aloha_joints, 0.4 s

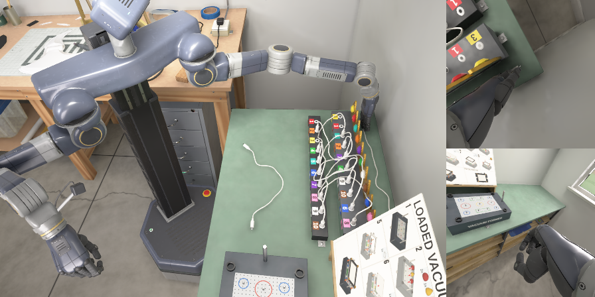R joints 91 87 -69 110 88 -72 34, 442 -351 258, 5 26 -97, 98 -17 0, 0, tips 18 36 106, 18 57 108, 6 44 75, -10 40 66, -22 39 60. L joints 69 79 -82 32 67 -64 -161, 473 772 93, 49 72 -49, 33 37 87, 29, tips 55 -104 74, 27 -144 97, 5 -153 101, -18 -145 98, -40 -123 85. Torso joints 552. Base. Camera 947 -233 1032, -58 32 -74, 59 80 -11
[1.198, 1.385, -1.423, 0.556, 1.163, -1.116, -2.813, 0.31, 0.055, -0.104, 0.074, 0.027, -0.144, 0.097, 0.005, -0.153, 0.101, -0.018, -0.145, 0.098, -0.040, -0.123, 0.085, 1.585, 1.517, -1.203, 1.912, 1.530, -1.252, 0.591, 0.00, 0.018, 0.036, 0.106, 0.018, 0.057, 0.108, 0.006, 0.044, 0.075, -0.010, 0.040, 0.066, -0.022, 0.039, 0.060, 0.552, 0.000, 0.000, 0.000]

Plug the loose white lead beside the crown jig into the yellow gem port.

[1.277, 1.375, -1.412, 0.599, 1.158, -1.115, -2.857, 0.31, 0.055, -0.104, 0.074, 0.027, -0.144, 0.097, 0.006, -0.155, 0.101, -0.018, -0.145, 0.098, -0.040, -0.123, 0.085, 1.584, 1.518, -1.202, 1.912, 1.530, -1.252, 0.592, 0.00, 0.018, 0.036, 0.106, 0.018, 0.057, 0.108, 0.007, 0.043, 0.074, -0.010, 0.040, 0.065, -0.021, 0.039, 0.060, 0.552, 0.000, 0.000, 0.000]
